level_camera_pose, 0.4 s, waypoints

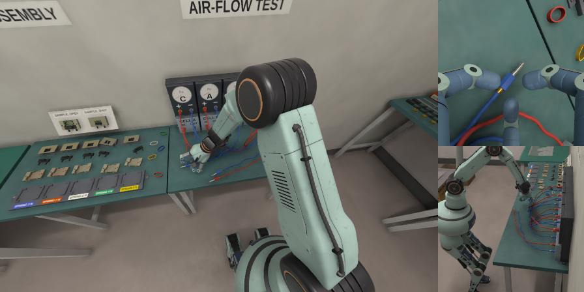R -151 646 356, -61 79 -11, -54 -30 79, 27, tips 0 -21 133, 19 11 133, -19 11 133. Base. Head -10 54. Camera 693, 0 81 59, 100 0 0
R462661339439579489446470579027t500500500i500500500m500500500 B500500500 E500500

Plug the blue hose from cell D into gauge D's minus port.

R461663340439578490446469578026t500502499i497499499m501499499 E499499
